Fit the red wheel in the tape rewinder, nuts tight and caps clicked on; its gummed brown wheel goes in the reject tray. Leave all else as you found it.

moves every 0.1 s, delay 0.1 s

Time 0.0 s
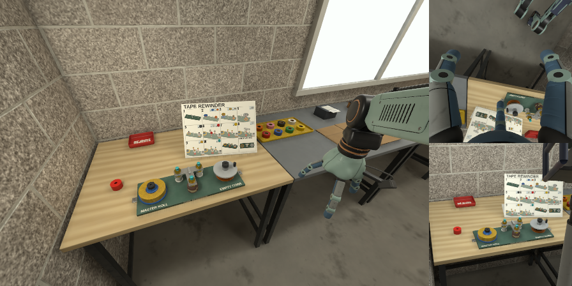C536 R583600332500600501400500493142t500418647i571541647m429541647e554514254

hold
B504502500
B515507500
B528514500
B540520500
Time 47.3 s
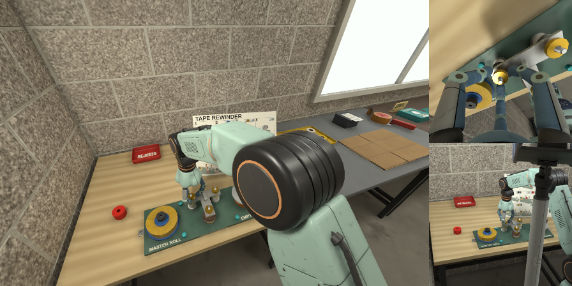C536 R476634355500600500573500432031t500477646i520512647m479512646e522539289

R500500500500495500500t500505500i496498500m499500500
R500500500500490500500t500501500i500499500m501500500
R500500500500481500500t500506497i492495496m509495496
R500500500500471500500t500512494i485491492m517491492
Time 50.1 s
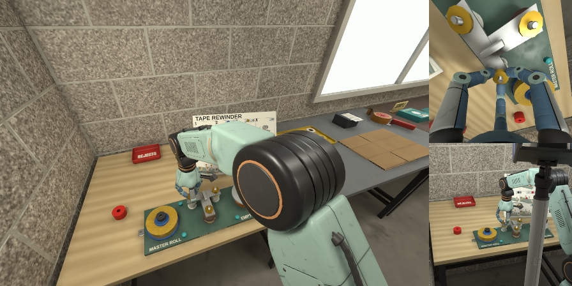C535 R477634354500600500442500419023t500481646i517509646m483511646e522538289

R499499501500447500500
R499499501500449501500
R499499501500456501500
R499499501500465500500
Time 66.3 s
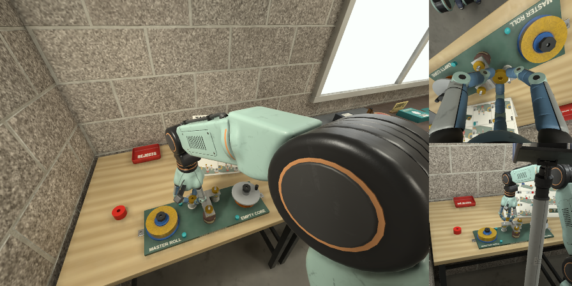C536 R480620340500600500431500572023t500481646i516510646m482509646e529527276

R505503483500551500500i483490491m518490491
R504505483500551500500
R504509485500551500500
R504517487500546500500
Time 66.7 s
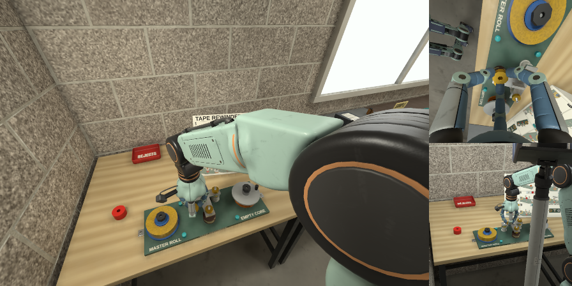C536 R482622333500600500501500600023t500481645i516510646m482510646e531523272

R503527490500539500500
R501538495500523500500
R501545498500508500500
R501539499
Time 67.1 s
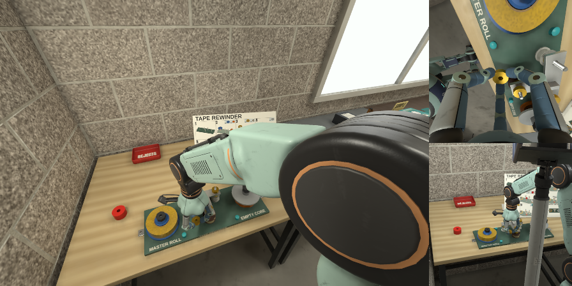C535 R483636329500600500546500589023t500481645i516510646m482510646e530525274

R500528500
R500517500
R500510500t500511495i486491493m516491492
R500504500t500509496i489493494m513493493
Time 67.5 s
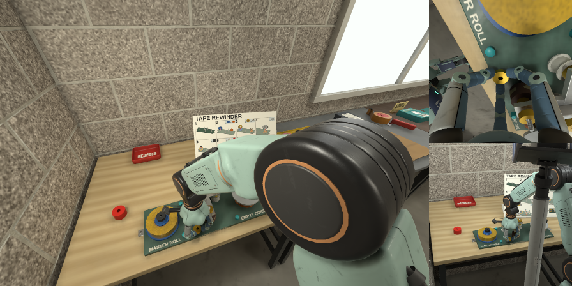C536 R483648329500600500546500589023t500481645i516510646m482510646e526529279

hold
Rm513492494
Rm512492494
Rt500507497i491495496m509494496
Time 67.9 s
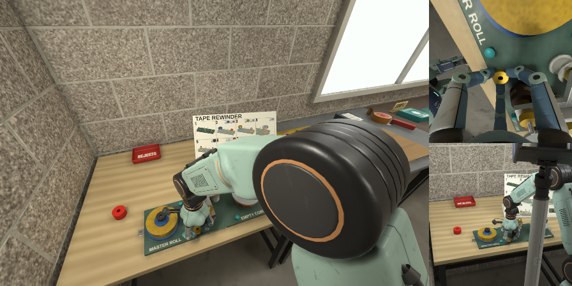C536 R483648329500600500546500589024t500481646i517510646m482510646e526529279

Rt500502499i497498499m503498499
Rt500499500i501501500m499501500
Rt500497500i503502500m498502500
Rt500496500i504502500m497502500
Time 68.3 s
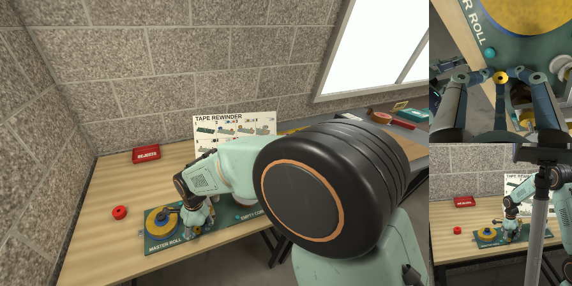C536 R483648329500600500546500589028t500478646i518511646m480511647e526529279

hold
Ri503502500m498502500
Rt500498500
R500499500m499501500
R500492500t500498501i501501501
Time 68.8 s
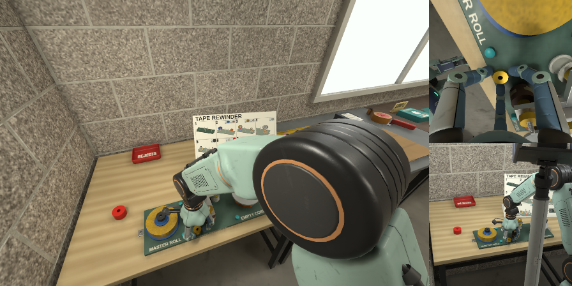C536 R483648329500600500546500589034t500475646i522513646m478513647e526529279

R500483500m499500500
R500469500
R500458500500501500500
R500458501500503500500
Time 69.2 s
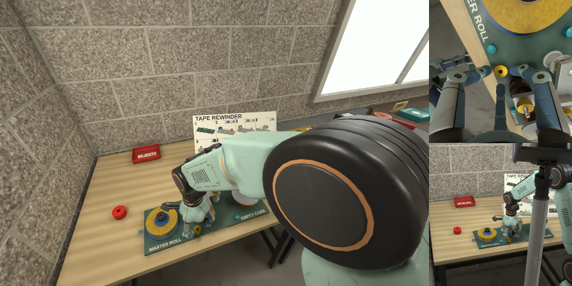C536 R484640329500600500546500589037t500473647i523514647m477513647e528526276

R501463504500506500500
R506472514500519500500
R511480524499533500500
R515488530499543500500
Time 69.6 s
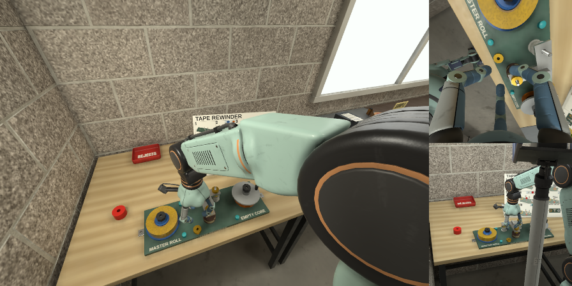C535 R485624332500600501559500581037t500473647i523514647m477513647e533522271

R517494533500548499500
R517498534501549499500
R516500534501550499500
R516504534501550500500
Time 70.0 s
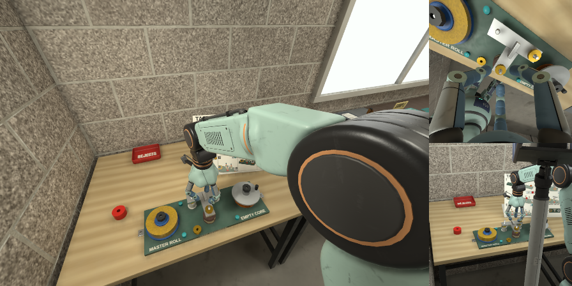C536 R493620348500600500599500515037t500473647i523514647m477513647e533527279

R516508533501549500500
R515512528501546499500
R511517521500540499500
R506522512500531500500
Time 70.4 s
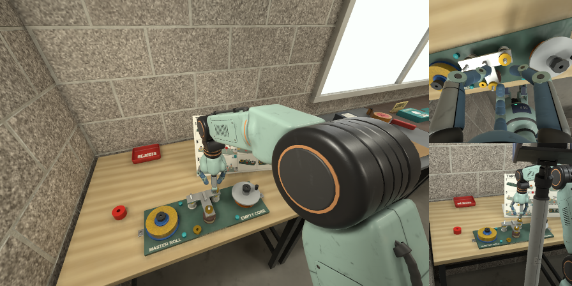C536 R499624361500600500584500446037t500473647i523514647m477513647e532534288

R502525504501523500500
R500520500501513500500
R500512499
R500506500
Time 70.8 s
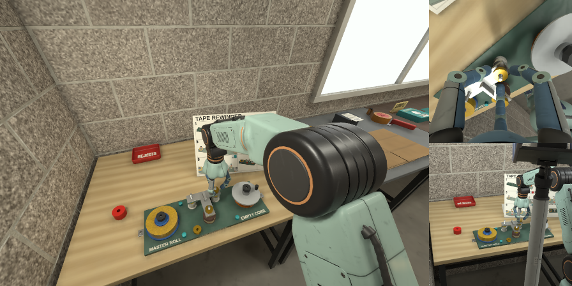C536 R500633363500600500565500424037t500473647i523514647m477513647e532536291

hold
hold
hold
Rt500506500i495497500m505497500
hold
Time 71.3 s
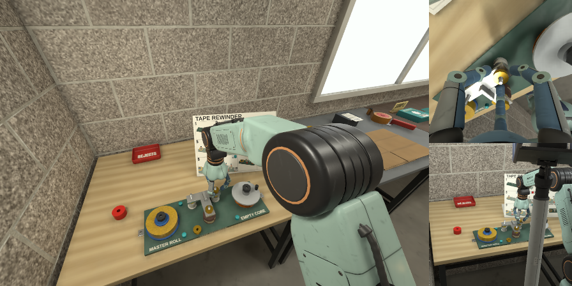C536 R500634363500600500565500424036t500474647i522513647m477513647e532537291

R500500500500499500500t500506500i494497500m505497500
R500500500500498500500t500506500i494496500m501500500
R500500500500495500500t500506499i494496499
R500500500500490500500t500503498i495497497m506497497
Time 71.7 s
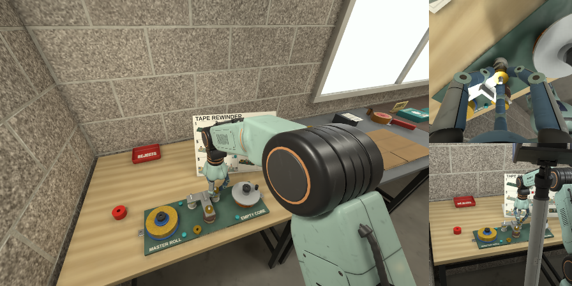C536 R500634363500600500567500426026t500480647i518511648m480512647e532537291

R500501500500481500500t500509495i487492492m515492493
R500500499500471500500t500512494i483490490m519490491
R500500500500460500500i484490491
R500500500500452500500
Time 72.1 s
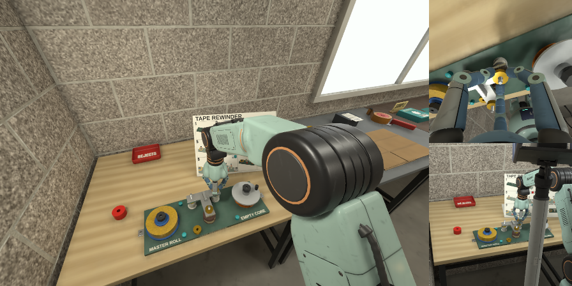C536 R500635363500600500592500462024t500481646i516510647m481510646e532537291

R500499500500448500500t500513494i484490491m518491491
R501499500500447500500t500515493i482489489m520490490
R501500500499447500500t500516492i479488488m522489488
R501500500499448500500t500517491i478488487m522488487
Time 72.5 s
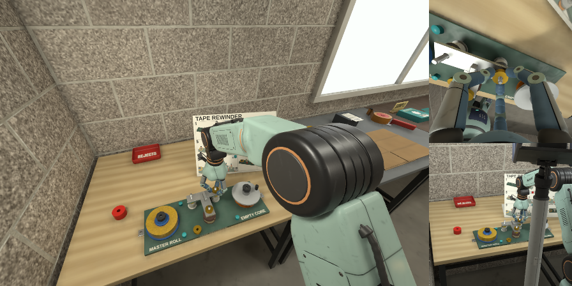C536 R500634363500600500595500530023t500481646i517509646m482510646e532536291

R501499501500447501500m522488488
R501499501500447501500
R501499500500448500500
R501499501500448500500
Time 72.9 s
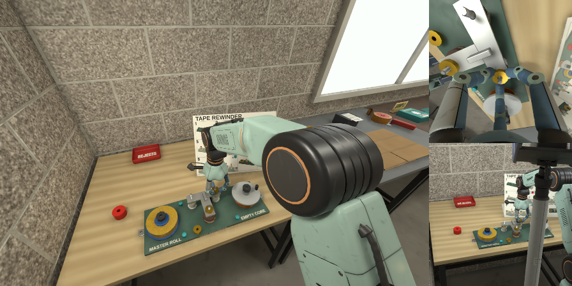C535 R500634363500600500545500589023t500480646i516509646m482509646e532536291

R501499501500447500500
R501499501500447500500
R501499501500447500500
R501499501500447500500
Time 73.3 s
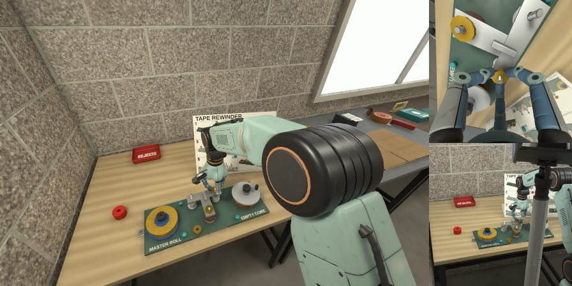C535 R500634363500600500458500591023t500480646i517509646m482509646e532536291

R501499502500448500500
R501499502500448500500
R501499502500447500500
R501499502500447500500
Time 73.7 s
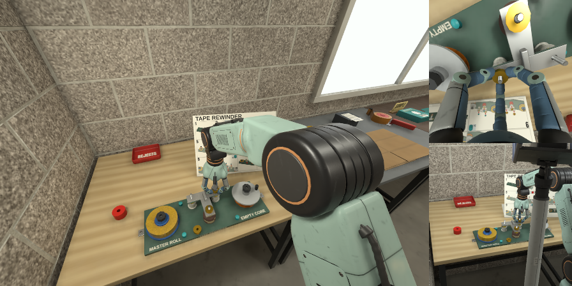C535 R500634363500600500406500533023t500480646i517509647m483510646e532536291

R501499502500447500500
R500499502500448500500
R500499502500447500500
R500499502500448501500m519488489
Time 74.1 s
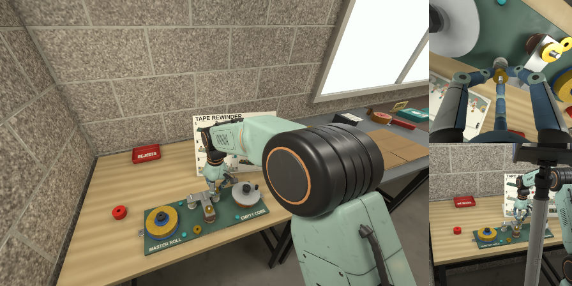C535 R500634363500600500411500455023t500481646i517509647m483510646e532536291

R500499502500447501500
R500499501500447500500
R500499501500447500500
R500499501500449500500m520487488
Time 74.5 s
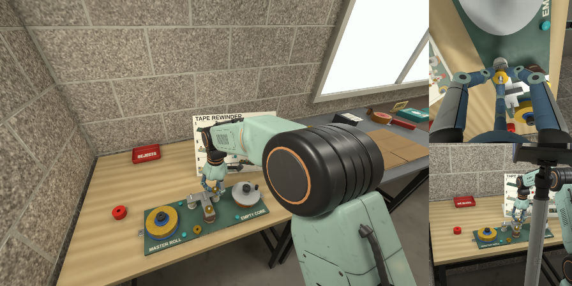C536 R500634363500600500461500408023t500481646i517509647m482510646e532536291

R500499501500456500500
R499500501500466501500
R499500501500481501500
hold
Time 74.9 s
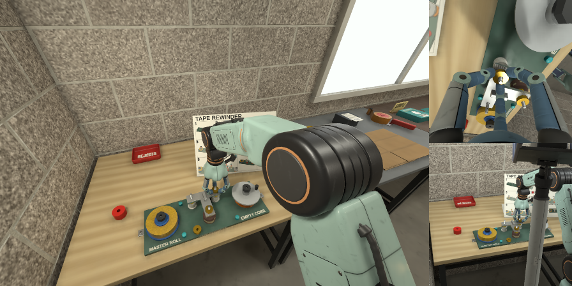C535 R500634363500600499519499402023t500481646i517510647m482510646e532537291

hold
R500499500501503500500t500513495i483490491m516490492
R500499500501507500500t500504499i494497498m506497498
R500500501500517500500t500499500i501501500m499500500
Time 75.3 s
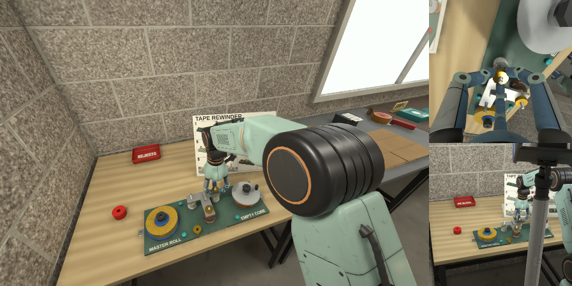C536 R500634363500600500518500402023t500481646i517510647m482510647e532536291

R500500501500529500500t500497500i502502500m497501500
R500500500500541500500t500496499i503502499m496501499
R499500500500549500500
R500500500500553499500
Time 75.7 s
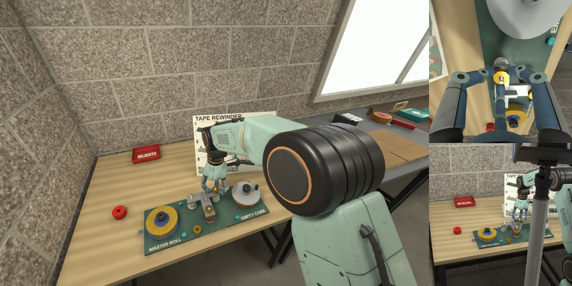C536 R500634363500600500459500409031t500477646i521512647m478512646e532536291

R500500500500553499500i500501500
R500500500500554500500i501501500
R500500500500554500500
R500500500500554500500t500499501
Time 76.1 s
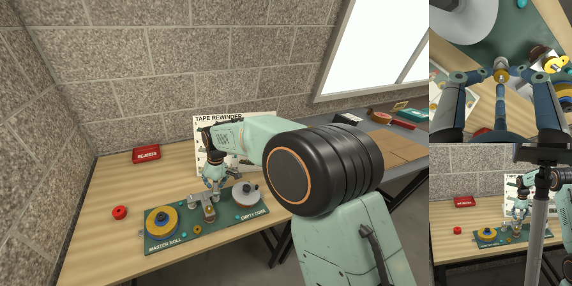C536 R500634363500600500410500457033t500476645i521512647m477512646e532536291

R500501500500554500500
R500500500500554500500t500499501
R500500500500554499500
R500500500500554499500t500499500
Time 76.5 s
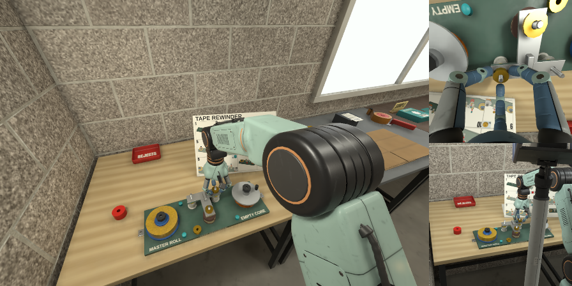C536 R500634363500600500407500537034t500475646i522513647m477513646e532536291

R500500500500554500500
R500500500500553500500
R500500500500553500500
R500500500501554500500
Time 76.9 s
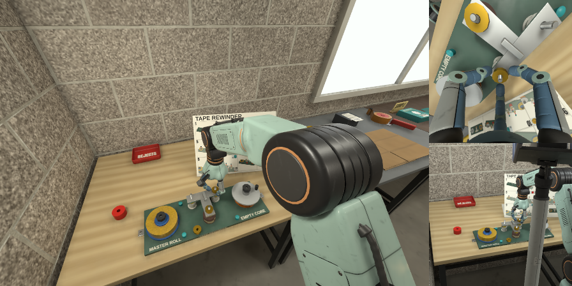C536 R500634363500600500464500593035t500474646i522513647m477513646e532537291

R500500500501554500500
R500500500500554500500
R500500500500554500500
R500500500500553500500
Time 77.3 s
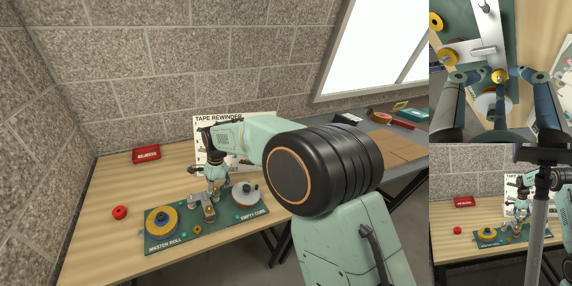C536 R500634363500600500544500590035t500474646i522513647m477513646e532536291

R500500499500554500500
R500500500500553499500
R500500500500553499500
R500500500500554500500
